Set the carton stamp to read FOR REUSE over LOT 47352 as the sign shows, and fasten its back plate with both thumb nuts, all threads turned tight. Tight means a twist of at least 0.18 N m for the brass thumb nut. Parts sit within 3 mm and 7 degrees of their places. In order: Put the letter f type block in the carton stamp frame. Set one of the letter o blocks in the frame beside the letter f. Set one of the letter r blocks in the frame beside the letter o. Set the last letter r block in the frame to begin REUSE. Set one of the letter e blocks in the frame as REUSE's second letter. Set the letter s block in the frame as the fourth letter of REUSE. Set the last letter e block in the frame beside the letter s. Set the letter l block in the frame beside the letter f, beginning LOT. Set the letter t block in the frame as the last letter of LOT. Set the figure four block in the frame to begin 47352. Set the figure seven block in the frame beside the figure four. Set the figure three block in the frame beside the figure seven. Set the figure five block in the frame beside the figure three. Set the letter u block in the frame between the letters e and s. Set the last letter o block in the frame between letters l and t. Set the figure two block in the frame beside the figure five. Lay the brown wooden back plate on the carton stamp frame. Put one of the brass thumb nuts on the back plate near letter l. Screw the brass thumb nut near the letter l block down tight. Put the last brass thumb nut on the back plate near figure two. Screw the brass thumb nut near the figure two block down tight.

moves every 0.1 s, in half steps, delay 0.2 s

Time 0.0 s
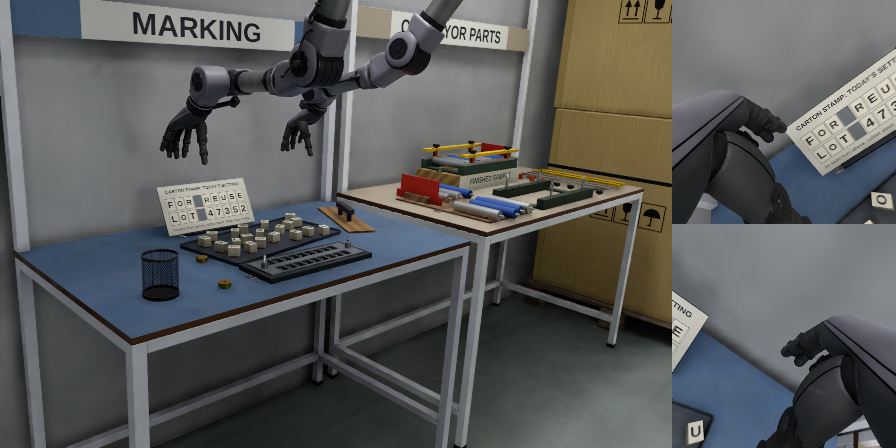C515 R476570727500600500431500572096t515488623i526605624m505606625r484606622l460602603e548496656 L412567650500600500569500428096t515512623i526395624m505394625r484394622l460398603e492505584

hold
B499500502
B498500507
B495500515
B492500523
B490500531
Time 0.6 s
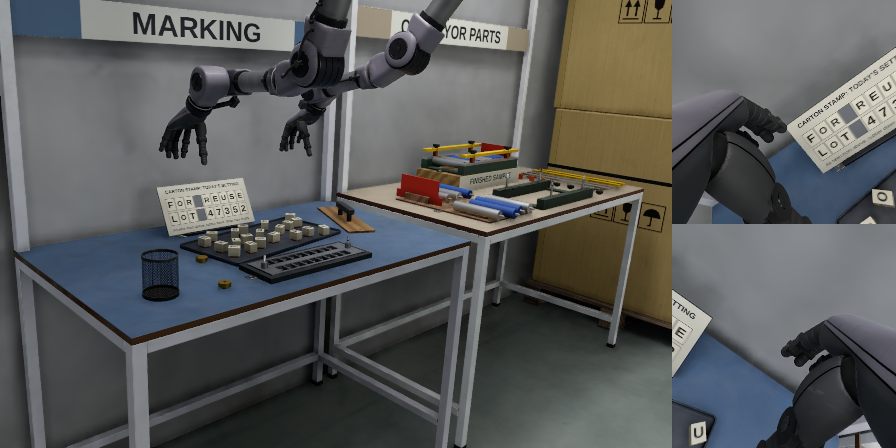C515 R475570725500600500430500571096t515488623i526605624m505606625r484606622l460602603e547496656 L412567648500600500570500429096t515512623i526395624m505394625r484394622l460398603e492505583

B488501538
B485501546
B483500551
B481500557
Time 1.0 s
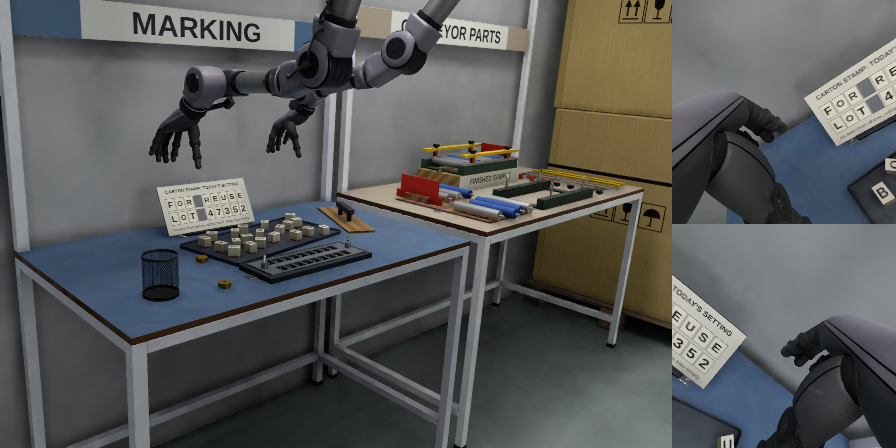C515 R466570713500600500423500564096t515488623i526605624m505606625r484606622l460602603e545496651 L411567630500600500577500436096t515512623i526395624m505394625r484394622l460398603e496505574

B479500564
B478500568
B477499572
B475499577
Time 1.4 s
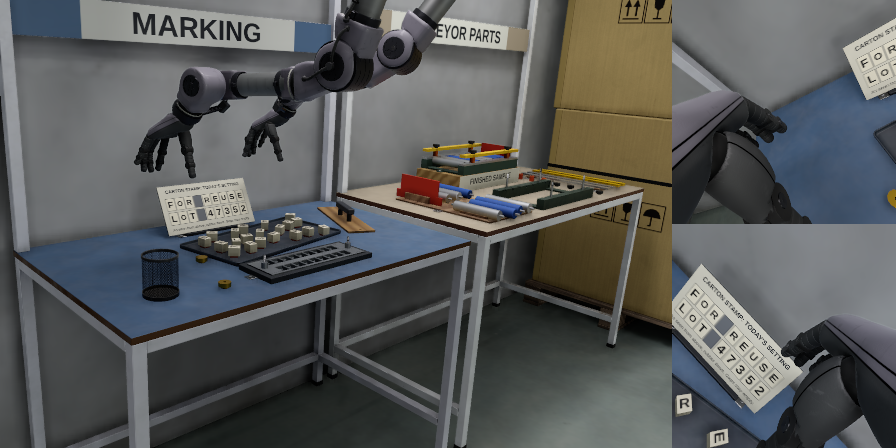C515 R452570689500600500413500550096t515488623i526605624m505606625r484606622l460602603e541496643 L413567597500600500587500450096t515512623i526395624m505394625r484394622l460398603e506505559

B474499580
B473500581
B473500583
B473499584
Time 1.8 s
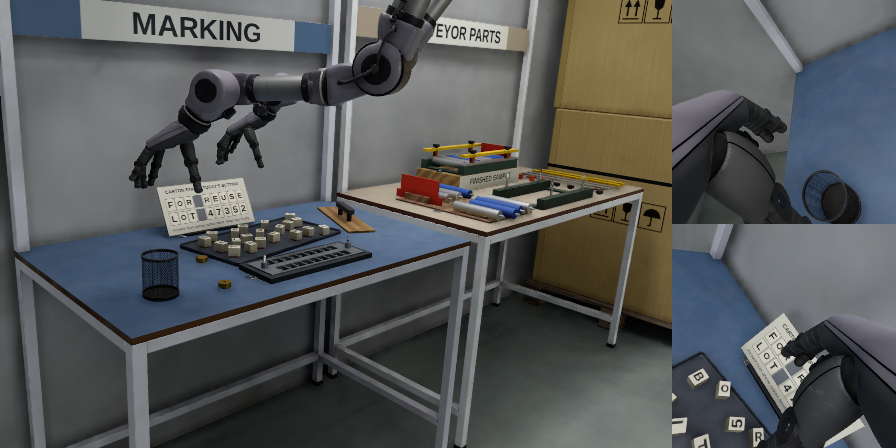C515 R441571655500600500404500528096t515488623i526605624m505606625r484606622l460602603e538496631 L424567557500600500596500472096t515512623i526395624m505394625r484394622l460398603e523505541

B472499586
B472499585
B473500583
B473500581
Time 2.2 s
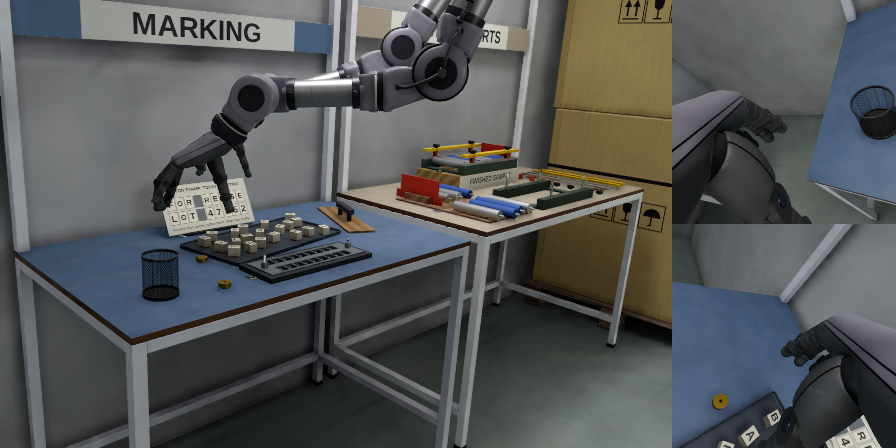C515 R438570616500600500400500503096t515488623i526605624m505606625r484606622l460602603e538496617 L446567516500600500600500496096t515512623i526395624m505394625r484394622l460398603e546505526

B474500578
B475499577
B476499574
B478500567
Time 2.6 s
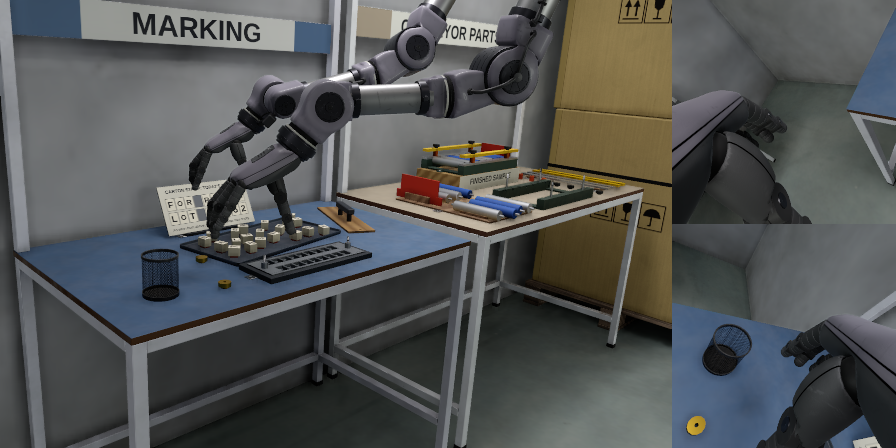C515 R445570579500600500402500479096t515488623i526605624m505606625r484606622l460602603e542496604 L476567484500600500598500520096t515512623i526395624m505394625r484394622l460398603e571505517

B480500562
B482500556
B484500551
B485500545
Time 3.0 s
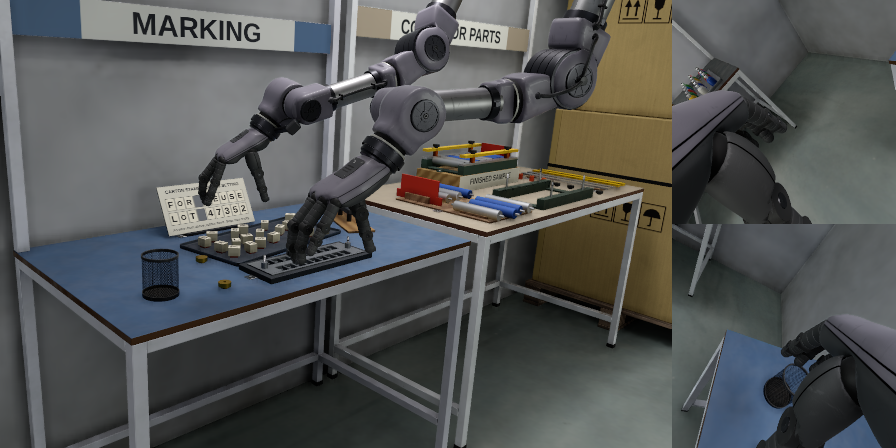C515 R457571550500600500408500460096t515488623i526605624m505606625r484606622l460602603e547496593 L507567464500600500592500539096t515512623i526395624m505394625r484394622l460398603e594505515

B488500538
B490500530
B492501523
B495501516
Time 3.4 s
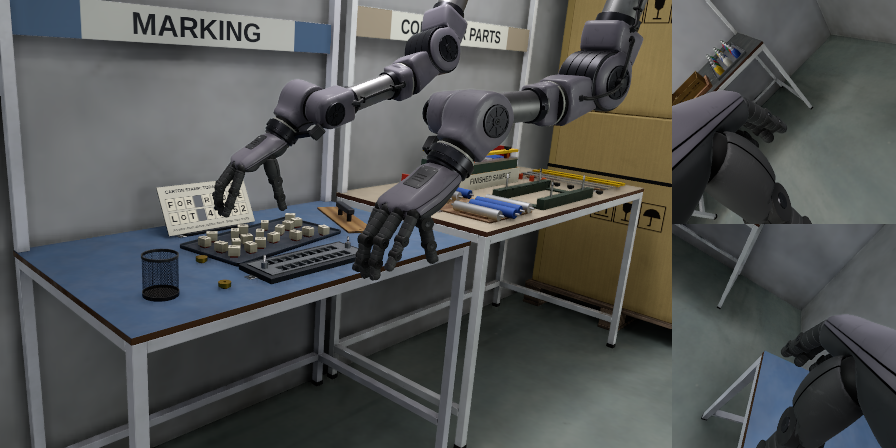C515 R468571534500600500414500449096t515488623i526605624m505606625r484606622l460602603e552496587 L528567454500600500586500551096t515512623i526395624m505394625r484394622l460398603e609505516

B498500509
hold
hold
hold
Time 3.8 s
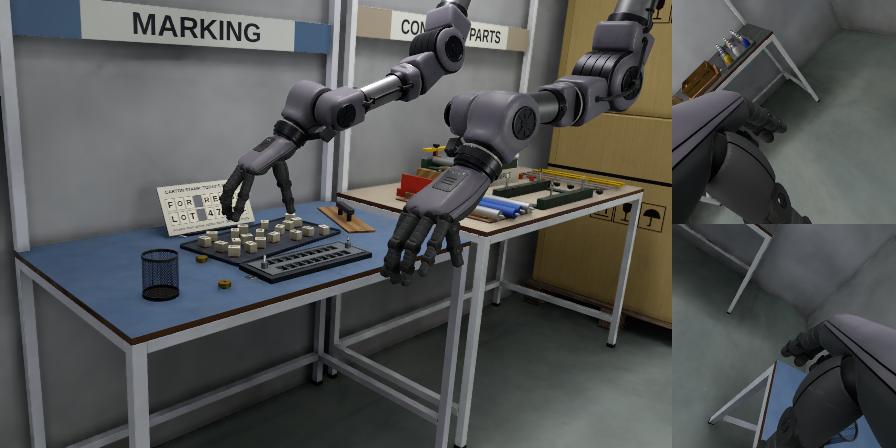C515 R471570529500600500416500446096t515488623i526605624m505606625r484606622l460602603e554496585 L535567451500600500584500554096t515512623i526395624m505394625r484394622l460398603e615505517

hold
Rm500498500
Rm500481499r501490501l500498501
Rm500456485r504458494l505476507
Ri500499500m500445462r505437467l511447495
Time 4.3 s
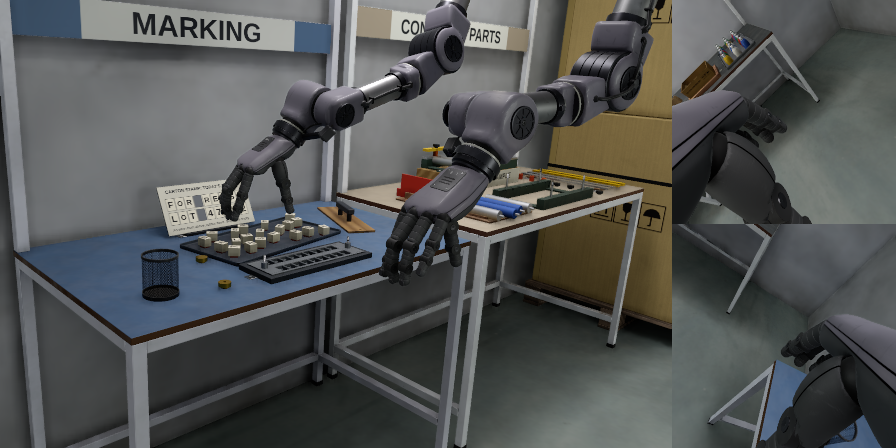C515 R471570529500600500416500446096t515488623i526605624m505606625r484606622l460602603e554496585 L534567452500600500584500554096t515512623i526395624m505394625r484394622l460398603e614505517

Rm500460457r503450447l512441467
Rm500484470r501479458l507463454
Ri500501500m500496488r500498478l501491467
Rm500499494r500500492l499502485
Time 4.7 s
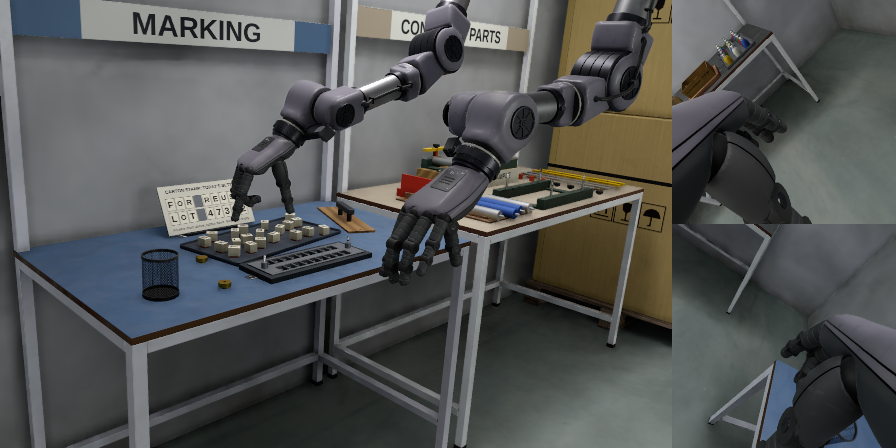C515 R471570529500600500416500446073t515488623i526604625m505547590r489542589l472547596e554496585 L534567452500600500584500554096t515512623i526395624m505394625r484394622l460398603e614505517

Ri500498501m500500495r500500496l500501494
R497496514t500503501i499492501 L504492499500498500500
R490490536t500507501i499489501 L510480496500496500500
R481482567t500510501i499489500 L519464494500494500500
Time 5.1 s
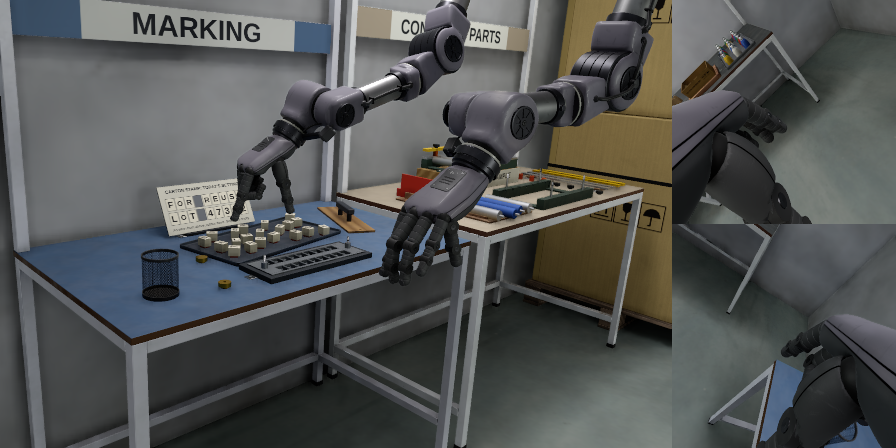C515 R471570529500600500416500446071t515488623i526605625m505543576r489540567l473538561e554496585 L534567452500600500584500554096t515512623i526395624m505394625r484394622l460398603e614505517

R470474594500502500500t500511501i499490500 L530446491500490497500
R462468609t500510500i499490500 L537432493500488497500
R461468613500502500500t500510500i499490500 L541426494500488497500
R459468612t500511500i499490500 L548424499500486497500
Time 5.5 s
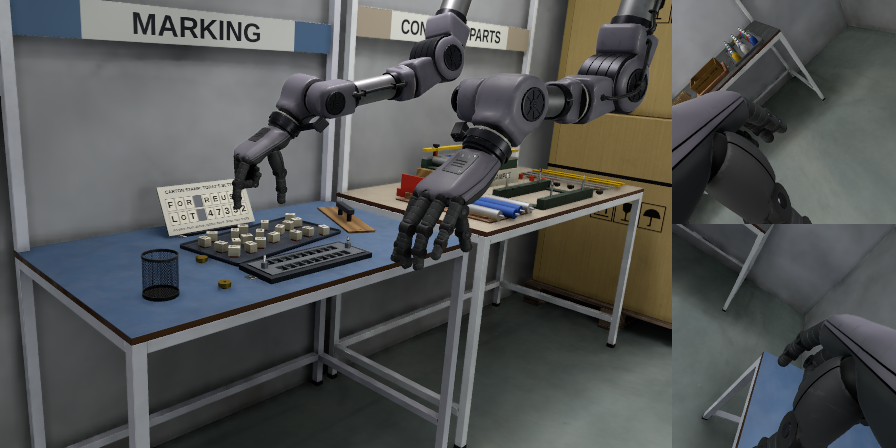C515 R467567542500600500416500446054t515498625i524590626m505544574r489540566l473537560e555500594 L539559450501600500581500558096t515512623i526395624m505394625r484394622l460398603e618506518

R459468612501502499500t500511500i499490500 L551422502499486499500
R461466616501504499500t500510500i500495500 L554420508499486499500
R463466616500504500500t500509500i500495500 L558420512500484497500
R466468613t500497500 L560422515501484499500
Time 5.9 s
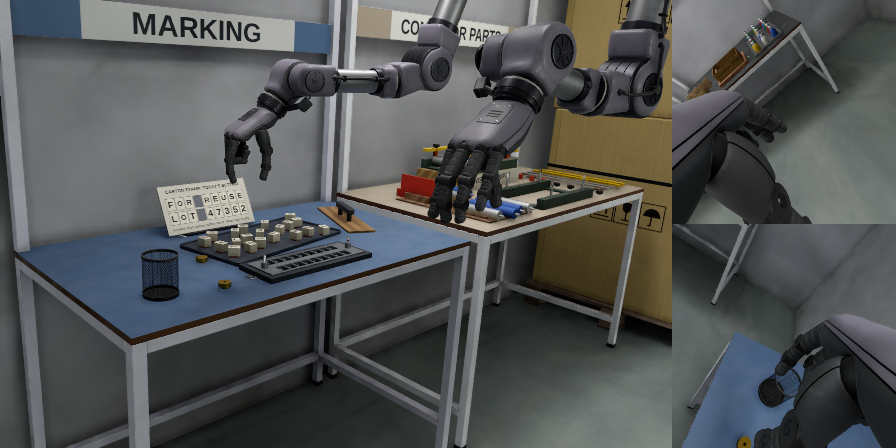C515 R458560566500600500415500447034t515511625i523577626m505544574r489540566l473537560e552504611 L548543450501600499575500566096t515512623i526395624m505394625r484394622l460398603e626508519

R469468614500502500500t501508499i499485497m500500499r500500498l500500498 L563422518500484500500
R472466616500504500500t500501500i500498500m500500501r500500499l500500499 L566422524500484500500
R478468617500504500500t499504500m500500501 L567426528500484500500
R480466617500504500500t499501500r500500501l500500501 L567430531501484501500
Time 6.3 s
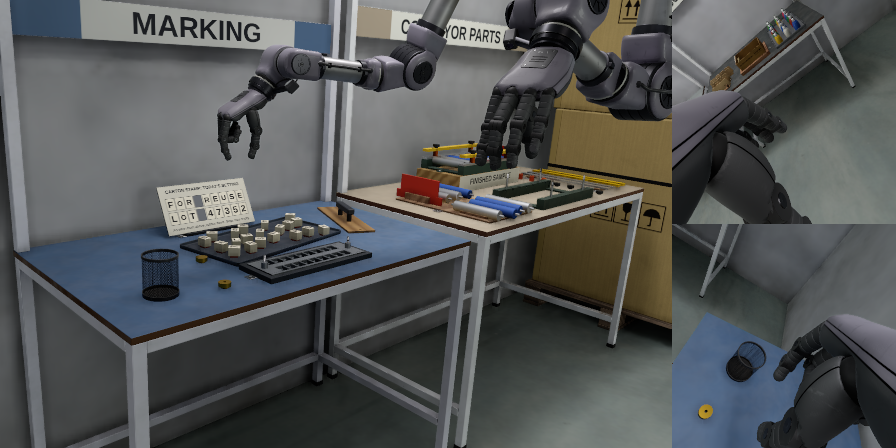C515 R450553590500600500414500449025t515517625i522569625m505544574r489540566l473538559e546503633 L561526453501600499567500575096t515512623i526395624m505394625r484394622l460398603e633509520

R482466618 L568432532501484501500
R484466621500502500500i500501500 L558444530503486500500
R487468618500502500500 L543460523501490499500
R489468620500504500500 L526478514500494500500
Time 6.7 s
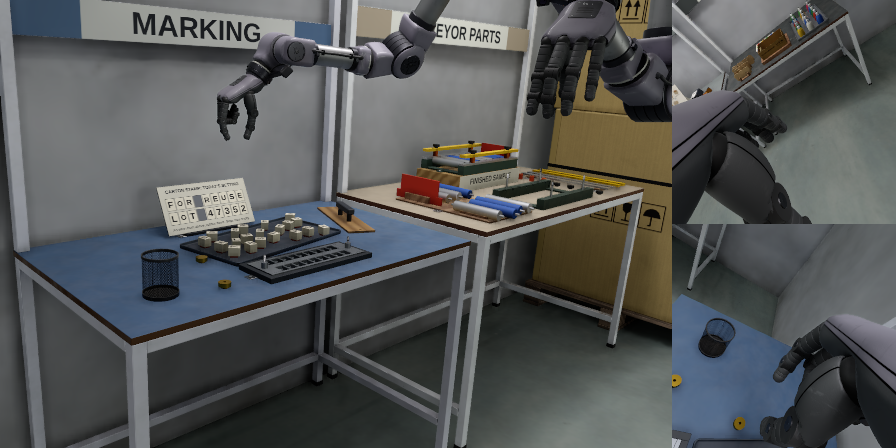C515 R446545615500600500413500451021t515521624i523571626m505544575r489540566l473537560e543495657 L576511460500600499557501582096t515512623i526395624m505394625r484394622l460398603e641509522

R489468620 L511492506
R489468614500502500500
R488468610 L497500500
R490474592
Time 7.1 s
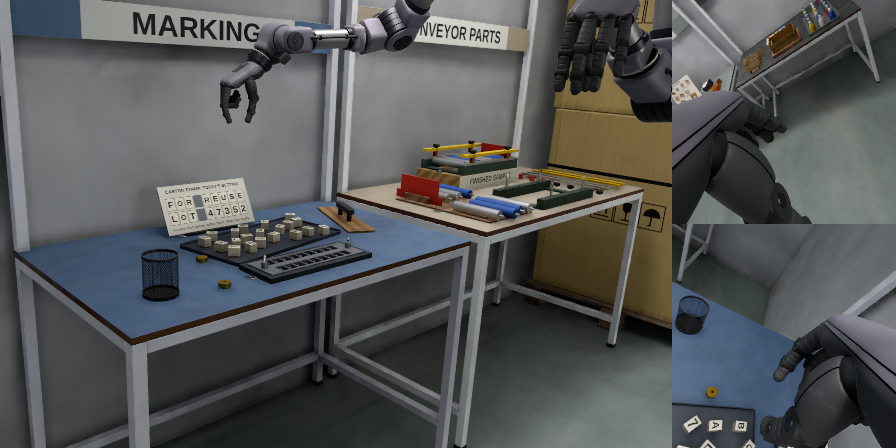C515 R443539641500600500412500453021t515521624i523571626m505544575r489540566l473538560e540478681 L582505463499600499553501585096t515512623i526395624m505394625r484394622l460398603e644509522

R490480569500502500500
R493490537
R497496514
hold
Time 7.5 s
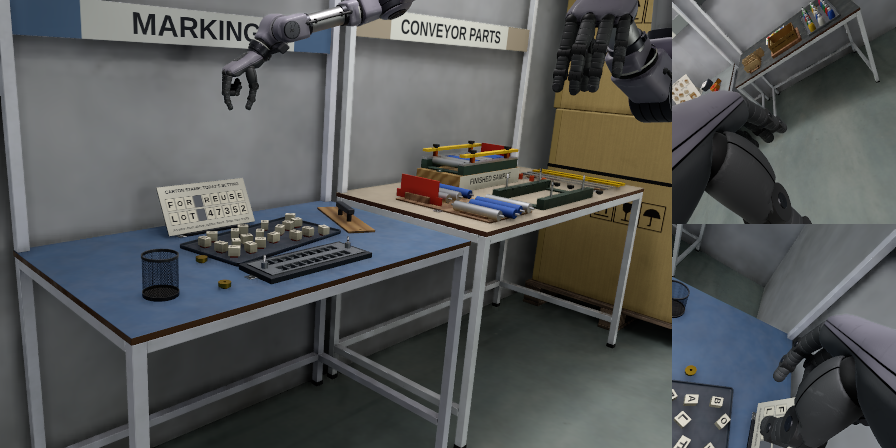C515 R441533661500600500411499454021t515521624i523571626m505544575r489540566l473538560e537459692 L582505463500600500553501585096t515512623i526395624m505394625r484394622l460398603e643509522

hold
hold
R500506500 L500506500
R500516500e500516500 L500516500e502516496
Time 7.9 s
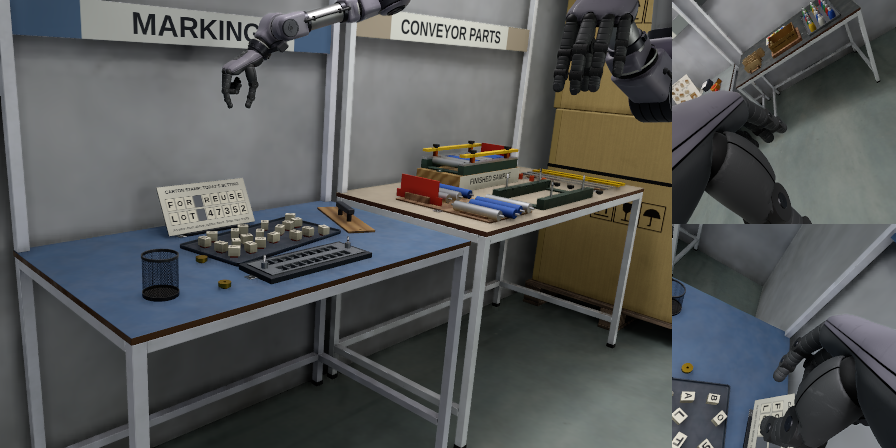C515 R440532663500600500411500454021t515521624i523571626m505544575r489540566l473538560e537458693 L582505463500600499553501585096t515512623i526395624m505394625r484394622l460398603e643509522

R500528500e499526501 L501526499e499530496
R500536500e499534501 L500534500e497538494
R500542500e500544497 L500542500e500540500
R500552500e502556496 L500552500e506542503
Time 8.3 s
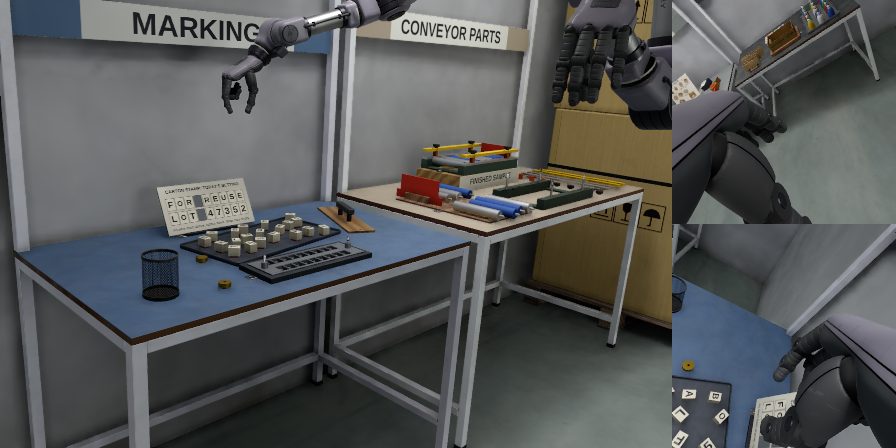C515 R440537663500600500411500454021t515521624i523571626m505544575r489540566l473538560e537461693 L582509463500600499553501585096t515512623i526395624m505394625r484394622l460398603e643512522

R501552499e502556493 L500552500e507542504
R500546500e502548496 L500548500e503542503
R499542501e500542500 L500542500e500542500
R500542500e500544500 L500542500e499544499
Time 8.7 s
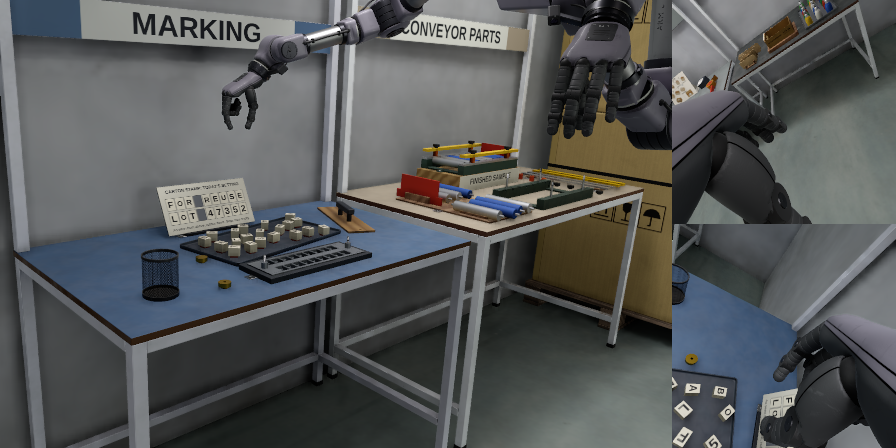C515 R440547662500600500411500454021t515521624i523571626m505544575r489540566l473538560e537472692 L582520463500600500553501585096t515512623i526395624m505394625r484394622l460398603e644521523

R501544499e500544500 L500542500e500542500
R500540500e500542500 L500542500e500542500
R499536501e499538501 L500538500e499540499
R500540500e500542500 L500542500e499542499
